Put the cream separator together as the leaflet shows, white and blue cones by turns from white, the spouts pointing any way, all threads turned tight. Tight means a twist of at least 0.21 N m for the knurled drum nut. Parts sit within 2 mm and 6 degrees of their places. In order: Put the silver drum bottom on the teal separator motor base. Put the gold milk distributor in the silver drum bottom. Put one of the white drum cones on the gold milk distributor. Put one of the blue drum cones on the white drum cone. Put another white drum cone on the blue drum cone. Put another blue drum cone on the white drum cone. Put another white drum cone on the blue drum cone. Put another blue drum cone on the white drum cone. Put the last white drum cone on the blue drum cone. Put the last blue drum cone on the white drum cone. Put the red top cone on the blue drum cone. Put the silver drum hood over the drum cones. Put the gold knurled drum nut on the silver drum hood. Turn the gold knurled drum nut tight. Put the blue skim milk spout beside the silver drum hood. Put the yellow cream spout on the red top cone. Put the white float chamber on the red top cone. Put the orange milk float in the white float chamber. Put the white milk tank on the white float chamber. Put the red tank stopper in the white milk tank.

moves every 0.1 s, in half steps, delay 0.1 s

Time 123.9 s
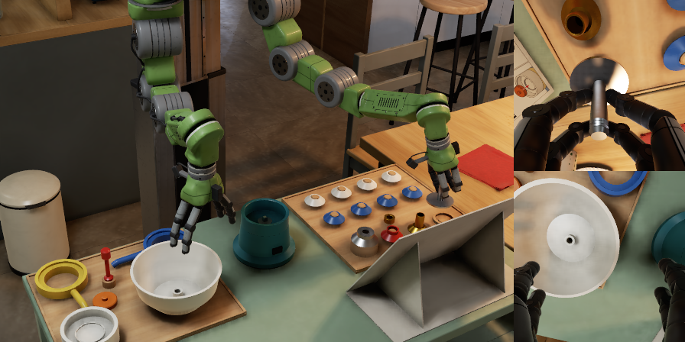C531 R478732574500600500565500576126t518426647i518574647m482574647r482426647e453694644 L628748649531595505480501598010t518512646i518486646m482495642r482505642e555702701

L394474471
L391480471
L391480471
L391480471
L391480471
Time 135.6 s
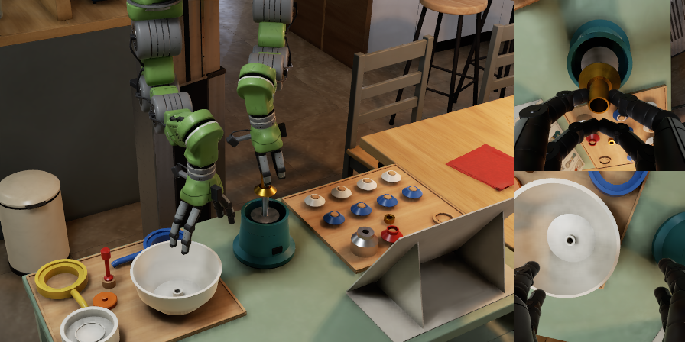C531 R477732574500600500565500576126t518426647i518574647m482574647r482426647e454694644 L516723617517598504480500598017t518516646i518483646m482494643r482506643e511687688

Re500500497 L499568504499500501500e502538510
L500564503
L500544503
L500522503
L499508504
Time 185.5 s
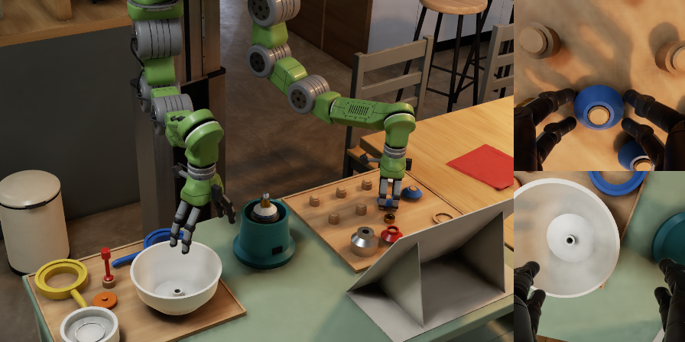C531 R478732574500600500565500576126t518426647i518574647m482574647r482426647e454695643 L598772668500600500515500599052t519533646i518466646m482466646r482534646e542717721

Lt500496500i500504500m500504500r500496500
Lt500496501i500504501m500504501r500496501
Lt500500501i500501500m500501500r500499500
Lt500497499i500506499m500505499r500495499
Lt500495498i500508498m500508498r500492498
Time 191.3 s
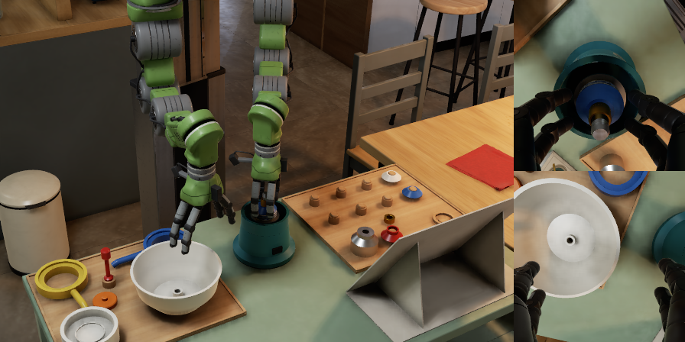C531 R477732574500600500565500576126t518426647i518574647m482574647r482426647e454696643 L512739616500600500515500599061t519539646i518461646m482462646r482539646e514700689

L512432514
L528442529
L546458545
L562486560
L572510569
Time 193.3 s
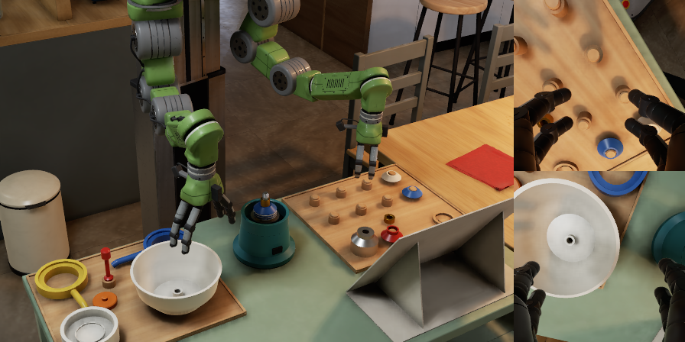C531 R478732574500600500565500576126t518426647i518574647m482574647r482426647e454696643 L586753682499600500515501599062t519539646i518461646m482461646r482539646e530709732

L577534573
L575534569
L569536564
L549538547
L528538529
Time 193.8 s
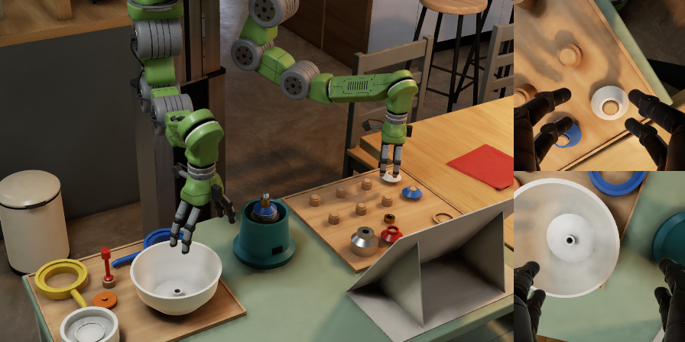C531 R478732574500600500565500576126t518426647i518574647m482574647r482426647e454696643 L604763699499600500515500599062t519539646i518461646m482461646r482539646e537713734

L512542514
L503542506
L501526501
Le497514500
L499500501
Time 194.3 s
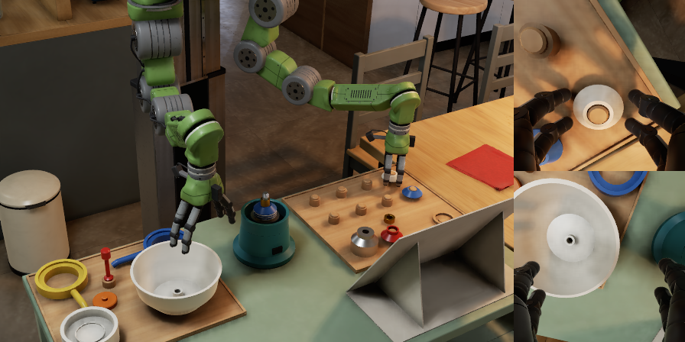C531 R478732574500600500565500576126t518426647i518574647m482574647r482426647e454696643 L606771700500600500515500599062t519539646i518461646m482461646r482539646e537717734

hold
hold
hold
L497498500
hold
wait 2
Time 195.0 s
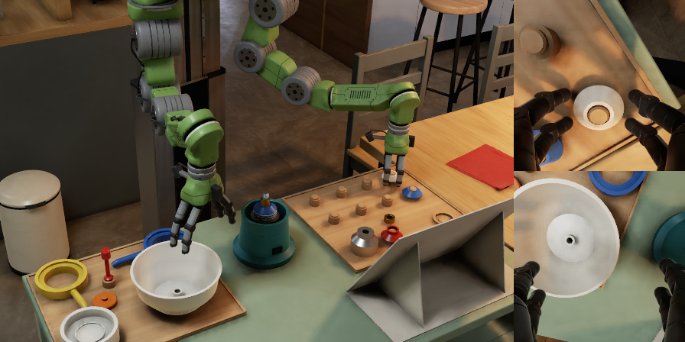C531 R478732574500600500565500576126t518426647i518574647m482574647r482426647e454696643 L606771700500600500515500599062t519539646i518461646m482461646r482539646e537717734

L497500500t500495500i500506500m500506500r500494500
Lt500489500i500511500m500511500r500489500
L497498500t500497500i500504500m500504500r500496500
Lt500494500i500509499m500509499r500491499
Lt500497500i500504500m500503500r500497500
Lt500498500i500503500r500497500
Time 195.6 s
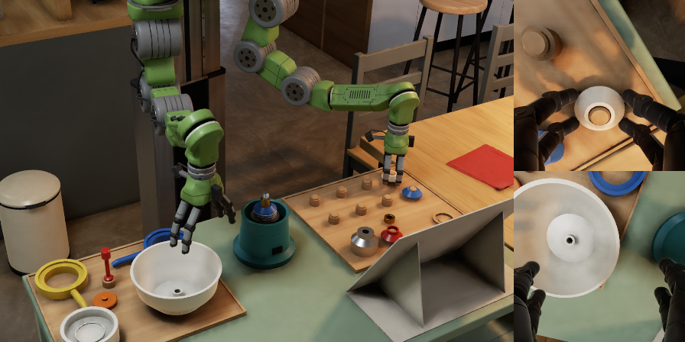C531 R478732574500600500565500576126t518426647i518574647m482574647r482426647e454696643 L605771700500600500515500599045t519530646i518470647m482470646r482530646e537717734

Lt500496499i500507499m500507499r500492499
Li500508498m500508498r500492498
hold
hold
L497478500m500506499
L494458497i500506499
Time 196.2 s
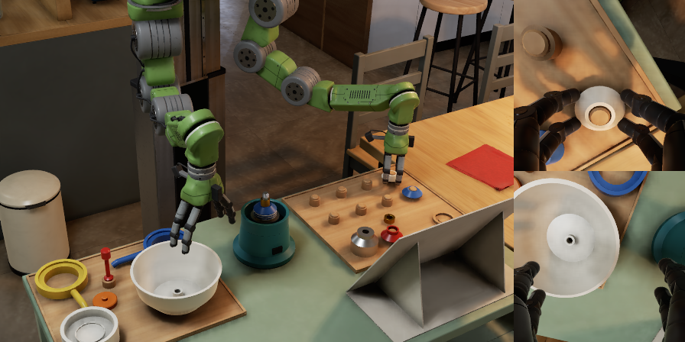C531 R478732574500600500565500576126t518426647i518574647m482574647r482426647e454696643 L605770700500600500515500599043t519530646i518471646m482471646r482530646e537716734

L490454493
L479458484
L459462465
L440464447
L429466438
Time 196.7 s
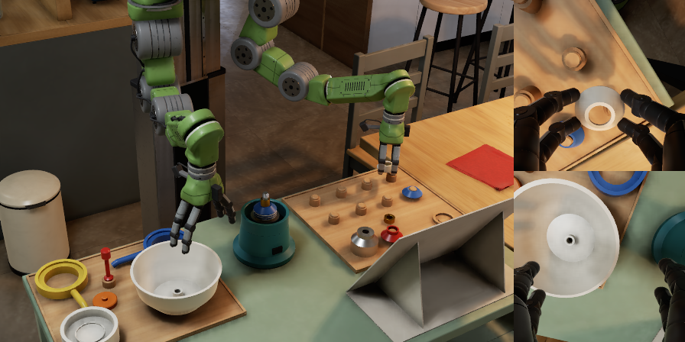C531 R478732574500600500565500576126t518426647i518574647m482574647r482426647e454696643 L597759692501600500515500599043t519530646i518471646m482471646r482530646e533713733

L425466434
L424466432
L425466431
L424468432
L424468432
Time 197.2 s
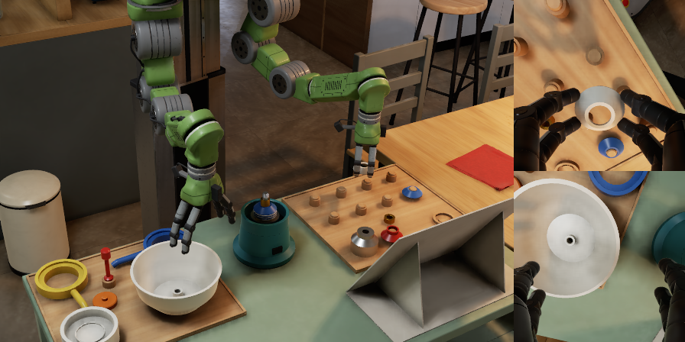C531 R478732574500600500565500576126t518426647i518574647m482574647r482426647e454696643 L576750674501600500515499599043t519530646i518471646m482471646r482529646e528710730

L424466432
L424466432
L424466432
L425466434
L425466434
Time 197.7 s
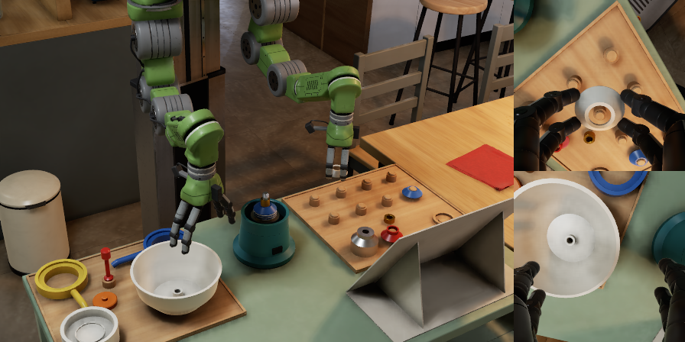C531 R478732574500600500565500576126t518426647i518574647m482574647r482426647e454696643 L556741655501600501515499599043t519530646i518471646m482471646r482529646e526705721

L425464434
L424464432
L424466432
L425466434
L426466435
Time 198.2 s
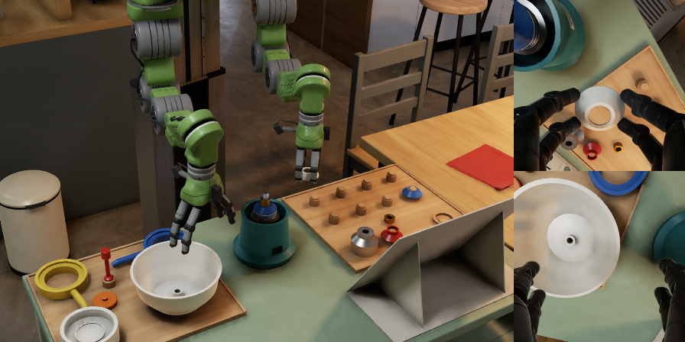C531 R477732574500600500565500576126t518426647i518574647m482574647r482426647e454696643 L535732636500600501515499599043t519530646i518471646m482471646r482529646e522697707

L425466434e481466441
Re501502499 L426470432e476460443
Re501504499 L434484439e477468449
L443498450
L457510464
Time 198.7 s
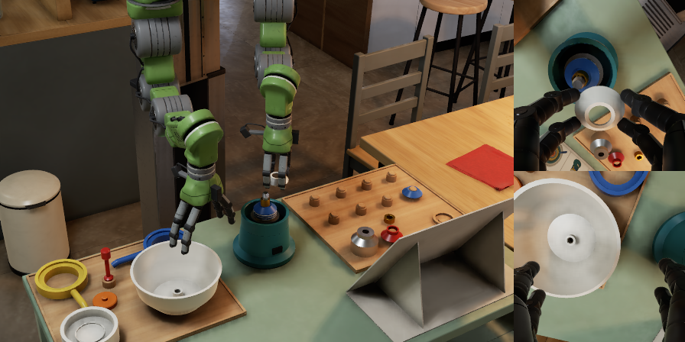C531 R477732574500600500564500576126t518426647i518574647m482574647r482426647e454696643 L516727619500600501515499599043t519530646i518471646m482471646r482529646e515688692

L473518476
L490514491
hold
L502500504
hold
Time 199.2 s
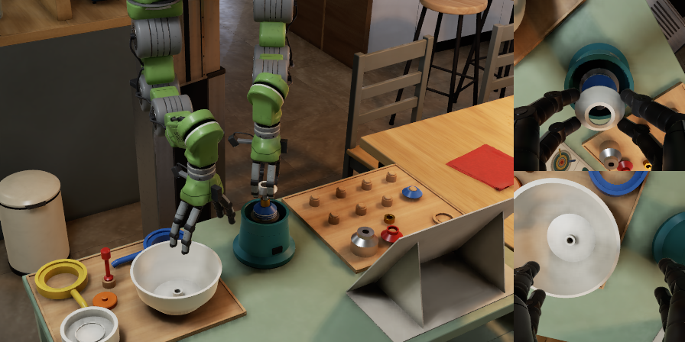C531 R477732574500600500564500576126t518426647i518574647m482574647r482426647e454696643 L512729616500600500515500599043t519530646i518471646m482471646r482529646e514690689

hold
hold
hold
L502498504
hold
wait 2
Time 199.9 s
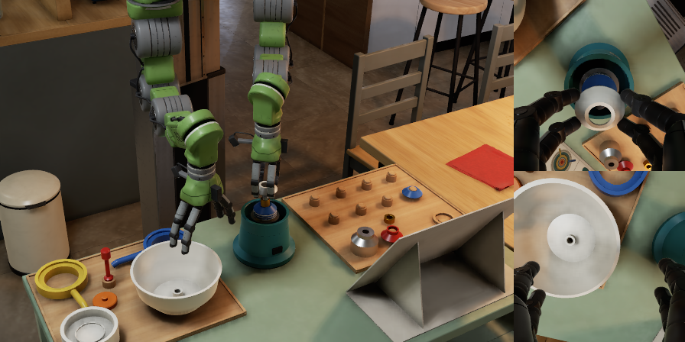C531 R477732574500600500565500576126t518426647i518574647m482574647r482426647e454696643 L512729616500600500515500599043t519530646i518471646m482471646r482529646e514690689

L501504501
L501512501
L500526503
L500538503
L500546503
L500544503
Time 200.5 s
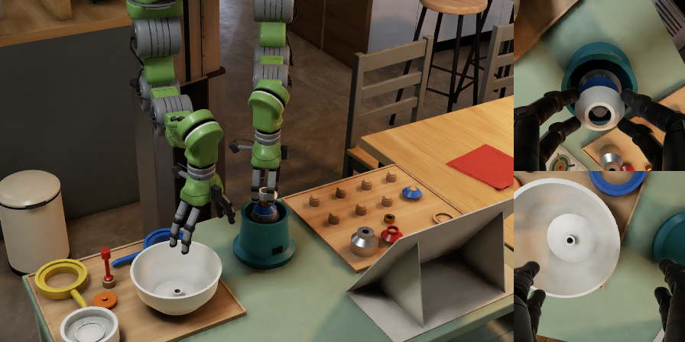C531 R477732574500600500565500576126t518426647i518574647m482574647r482426647e454696643 L512736615500600500515500599043t519530646i518471646m482471646r482529646e514696690

L500534503
L500520503
L499508504
L500500503
hold
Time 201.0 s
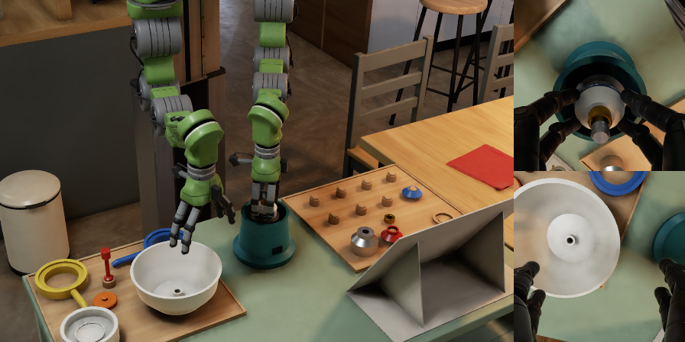C531 R477732574500600500564500576126t518426647i518574647m482574647r482426647e454696643 L512743616500600500515500599043t519530646i518471646m482471646r482529646e514700690

hold
Lt500497499i500505499m500505499r500495499
Lt500499500i500502500m500502500r500498500
Lt500501500i500499500m500499500r500501500
Lt500501500i500499500m500499500r500501500
Lt500502500i500498500m500498500r500502500
Lt500503500i500497500m500497500r500502500
Lt500506500i500494500m500494500r500506500
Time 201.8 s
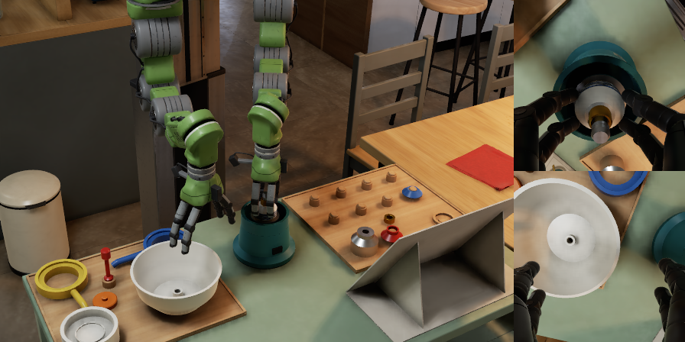C531 R477732574500600500565500576126t518426647i518574647m482574647r482426647e454696643 L512743615500600500515500599048t519532646i518469647m482469646r482532646e514700690

L500496503t500506500i500492500m500492500r500507500
L500476503i500494500
L502456504
L506444508
L515442514r500501500
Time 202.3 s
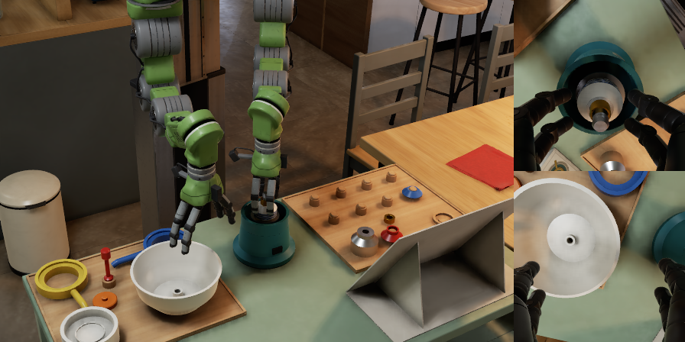C531 R477732574500600500565500576126t518426647i518574647m482574647r482426647e454696643 L513737616500600500515500599062t519539646i518461647m482461646r482539646e514695690

L535448524
L557460536
L573486548
L582508553
L587524556
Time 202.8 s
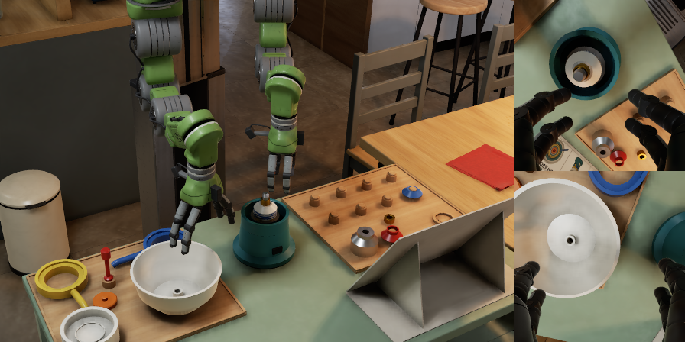C531 R477732574500600500564500576126t518426647i518574647m482574647r482426647e454696643 L526728624500600499515501599062t519539646i518461647m482461646r482539646e520691698

L589532557
L589534557
Re501502499 L587534556e524510541
L586534557
L587534559
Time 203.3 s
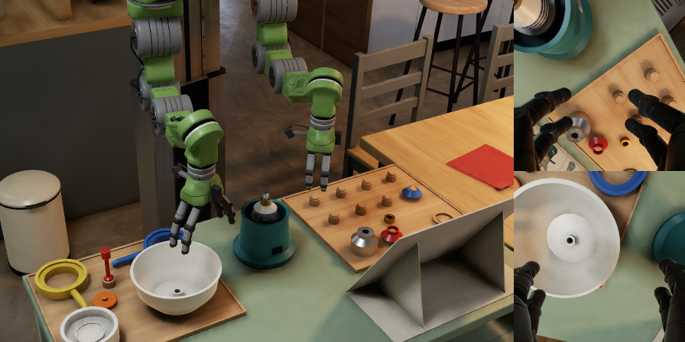C531 R478732574500600500565499576126t518426647i518574647m482574647r482426647e454696643 L550736638499600500515500599062t519539646i518461647m482461646r482539646e528696710

L589534557
L587534556
L587532556
L587532556
L586532554
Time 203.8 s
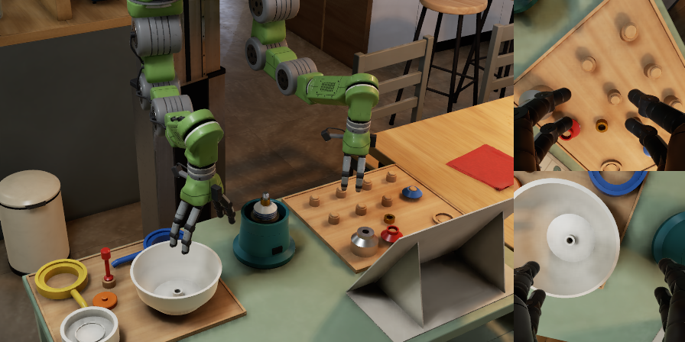C531 R478732574500600500565500576126t518426647i518574647m482574647r482426647e454696643 L576746655499600500515500599062t519539646i518461647m482461646r482539646e534702717

L584532556
L586532557
L587532556
L587532556
L586532554
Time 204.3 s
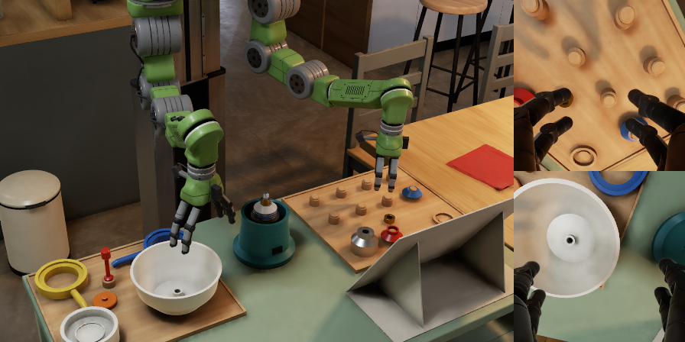C531 R478732574500600500565500576126t518426647i518574647m482574647r482426647e454696643 L598755668499600500515500599062t519539646i518461647m482461646r482539646e544705720

L582534553
L573534548
L551534533
L529538519
L513542509
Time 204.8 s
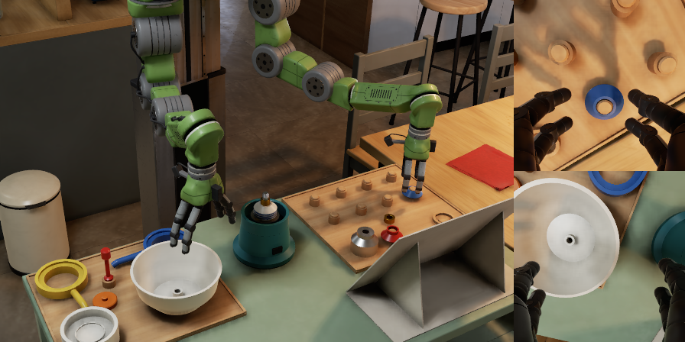C531 R478732574500600500565500576126t518426647i518574647m482574647r482426647e454696643 L617766679499600500515500599062t519539646i518461647m482461646r482539646e553708721

L504540504
L499524501
L499508501
hold
hold
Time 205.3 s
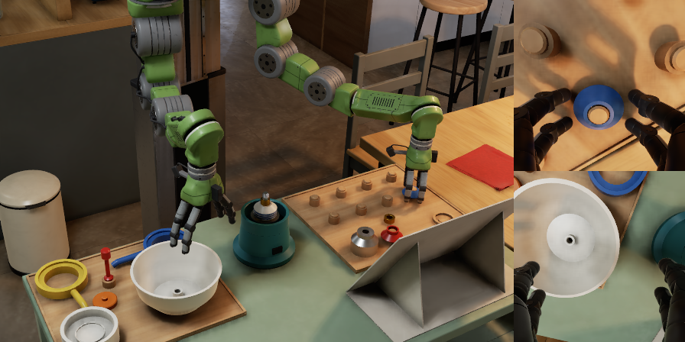C531 R478732574500600500565500576126t518426647i518574647m482574647r482426647e454696643 L618772680500600500515500599062t519539646i518461647m482461646r482539646e553710721

hold
hold
hold
L497498500
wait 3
Lt499495500i500506500m500506500r500494500
L497498500t499489500i500511500m500511500r500489500
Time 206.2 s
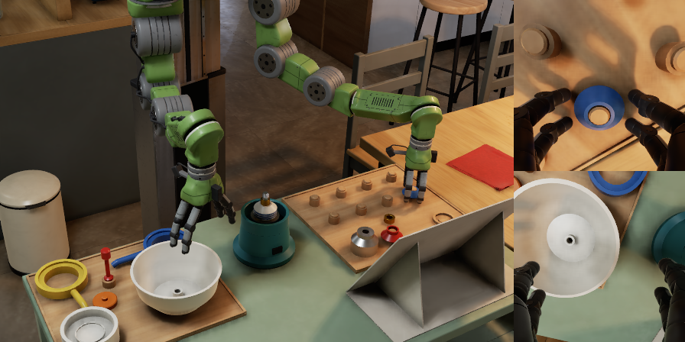C531 R478732574500600500565500576126t518426647i518574647m482574647r482426647e454696643 L618772680500600500515500599056t518536646i518464647m482464646r482536646e553710721

Lt500497500i500504500m500504500r500496500
Lt500494499i500509499m500509499r500491499
Lt500496500i500504500m500503500r500497500
Lt500498500i500503500r500497500
Lt500496499i500507498m500507498r500493498
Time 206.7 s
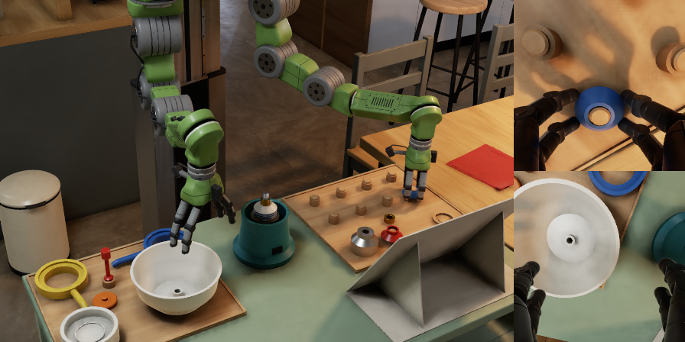C531 R478732574500600500565500576126t518426647i518574647m482574647r482426647e454696643 L617771680500600500515500599044t518530646i518470647m482469647r482530647e552710721

Li500508498m500508498r500492498
hold
hold
L497478503e501504499
L494458500
L488454495
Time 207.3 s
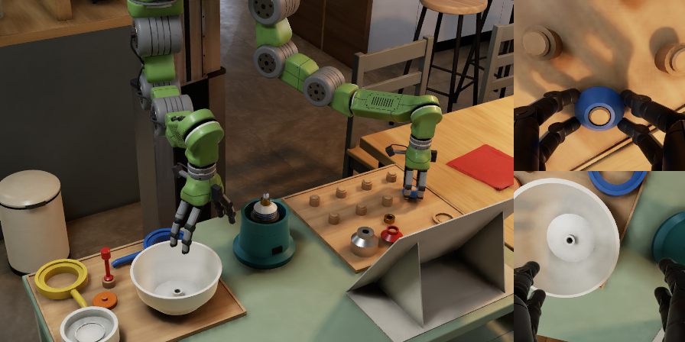C531 R478732574500600500565500576126t518426647i518574647m482574647r482426647e454696643 L617768680500600500515500599043t518530646i518471646m482471646r482529646e552711721

L478458488
L455462475
L433464460
L422466452
L414466448
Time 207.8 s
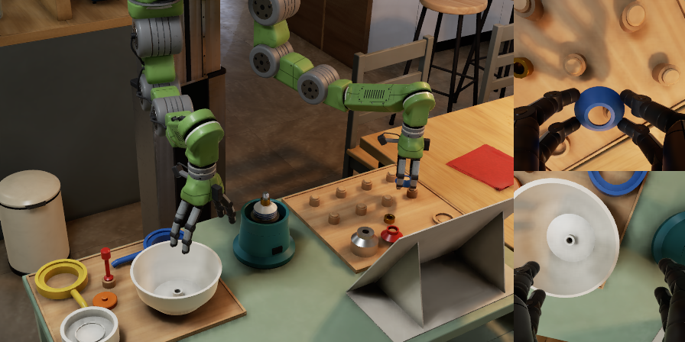C531 R478732574500600500565500576126t518426647i518574647m482574647r482426647e454696643 L606758673501600500515500599043t518530646i518471646m482471646r482529646e545708720

L411466449
L413466450
L414466448
L414466448
L414468448
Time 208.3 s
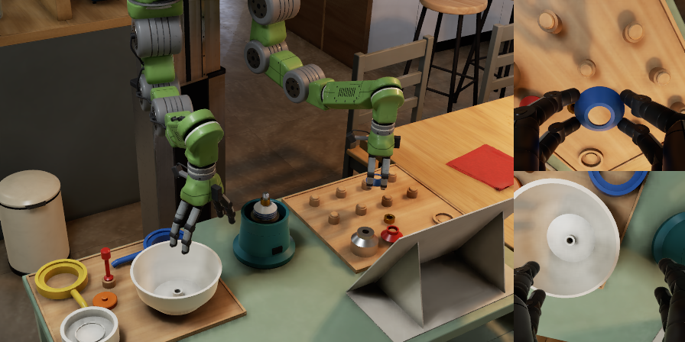C531 R478732574500600500565500576126t518426647i518574647m482574647r482426647e454696643 L580748657501600500515500599043t518530646i518471646m482471646r482529646e536706717

L414466448
L414466448
L414466451
L414466451
L416466450
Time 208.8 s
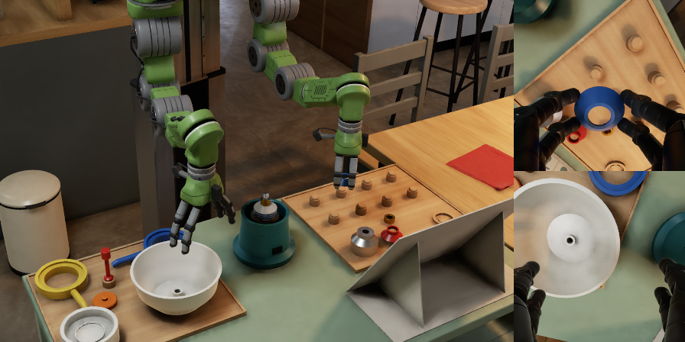C531 R478732574500600500565500576126t518426647i518574647m482574647r482426647e454696643 L559740644501600500515500599043t518530646i518471646m482471646r482529646e529702710

L416466450
L416466450
L414466451
L414466451
L414466451
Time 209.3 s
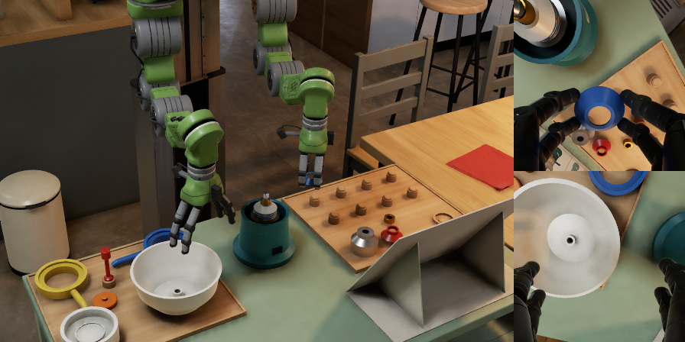C531 R477732574500600500565500576126t518426647i518574647m482574647r482426647e454696643 L536731630501600501515499599043t518530646i518471646m482471646r482529646e522695700

L416470450
L423482454
L432496462
L451510474
L468518484
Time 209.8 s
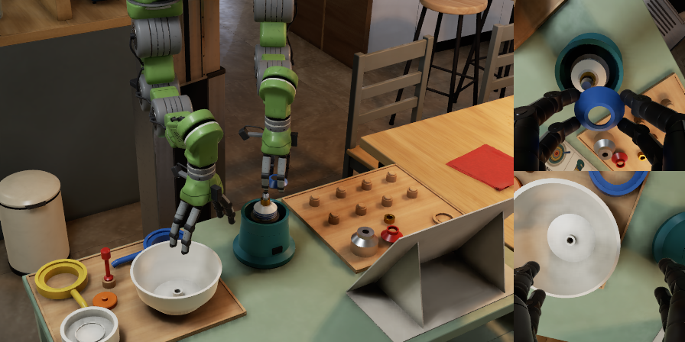C531 R477732574500600500565500576126t518426647i518574647m482574647r482426647e454696643 L514727617501600501515499599043t518530646i518471646m482471646r482529646e514692689

L487512493
L497504500
hold
hold
hold
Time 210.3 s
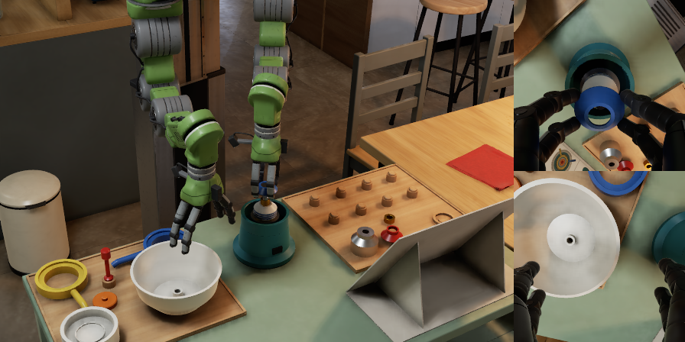C531 R478732574500600500564500576126t518426647i518574647m482574647r482426647e454696643 L512729615500600500515500599043t518530646i518471646m482471646r482529646e514694688

hold
L502498504
hold
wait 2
L499504504
L499512504
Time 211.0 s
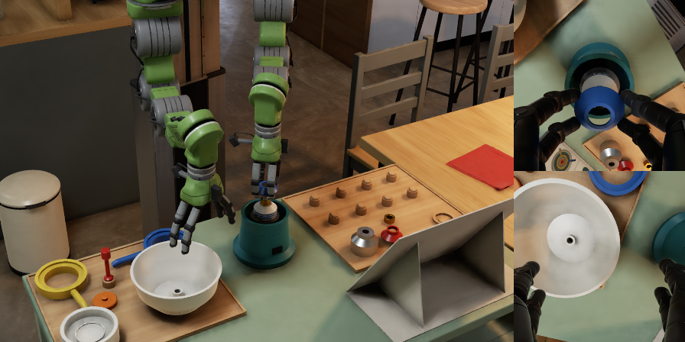C531 R477732574500600500565500576126t518426647i518574647m482574647r482426647e454696643 L512729616500600500515500599043t518530646i518471646m482471646r482529646e514694688

L500526506e502516504
L502538504e500518508
L500542503e499522507
L500540503
L500532503
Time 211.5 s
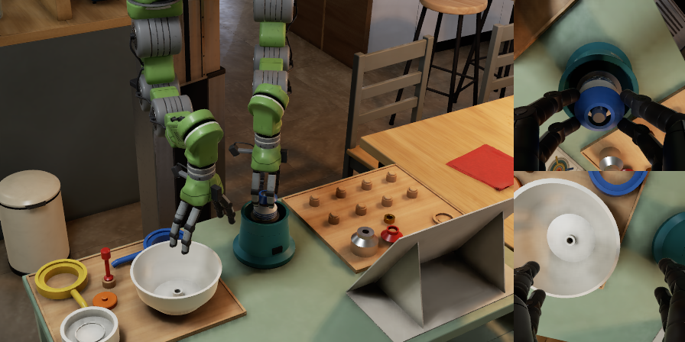C531 R477732574500600500565500576126t518426647i518574647m482574647r482426647e454696643 L512738616500600500515500599043t518530646i518471646m482471646r482529646e514700689

L500520503
L500508503
hold
hold
Li500505499m500505499r500495499
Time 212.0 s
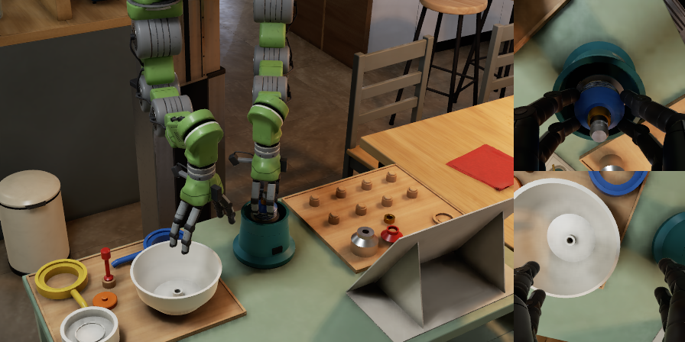C531 R477732574500600500565500576126t518426647i518574647m482574647r482426647e454696643 L512742616500600500515500599043t518530646i518471646m482471646r482529646e514702690

Lt500499500i500502500m500502500r500498500
Lt500501500i500499500m500499500r500501500
Lt500501500i500499500m500499500r500501500
Lt500502500i500498500m500498500r500502500
Lt500503500i500497500m500497500r500502500
Lt500506500i500494500m500494500r500506500
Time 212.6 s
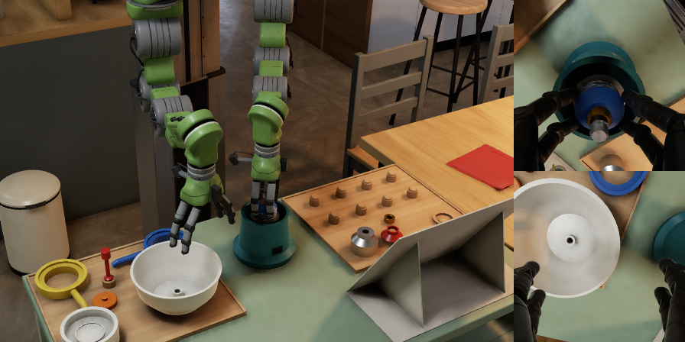C531 R477732574500600500565500576126t518426647i518574647m482574647r482426647e454696643 L512742616500600500515500599048t518532646i518468646m482468646r482532646e514702690

L500496503t500506500i500493500m500493500r500507500
L500478503t500505500i500494500
L503458503
L507452504r500502500
L514458505
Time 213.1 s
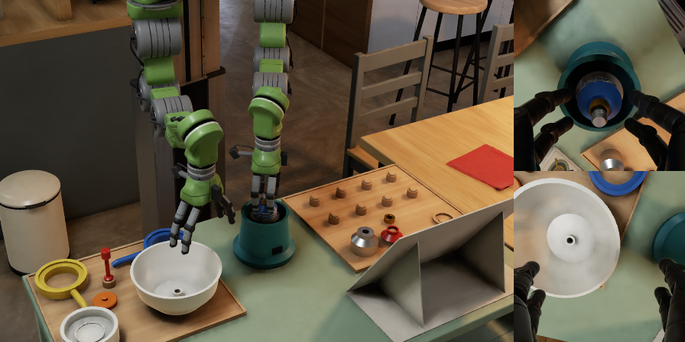C531 R477732574500600500565500576126t518426647i518574647m482574647r482426647e454696643 L513735616500600500515500599062t518539646i518461646m482462646r482539646e514697689

L533474509500498500500
L554490512500496500500
L578508515500496500500
L594520516500494500500
L598528517500494500500
